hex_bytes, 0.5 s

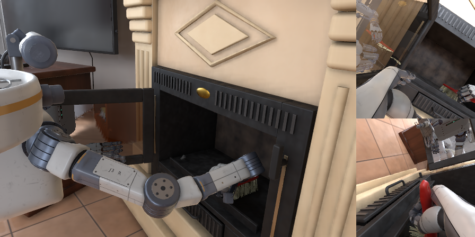R 157 507 765, 23 88 41, -82 -5 57, 0, tips 15 45 123, 20 51 125, 4 48 123, -12 46 120, -28 52 109. L -225 502 899, 92 18 -36, -40 31 -86, 96, tips 15 12 123, 21 -106 124, 4 -106 125, -13 -107 122, -28 -104 102. Camera 556, 1 31 95, 100 -4 0

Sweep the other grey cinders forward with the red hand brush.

8408C57D86A583D44CFFF8008008007FA7F27F8800800800800800800800800800800800800800800800000800800800800800800800800800800800800800800800
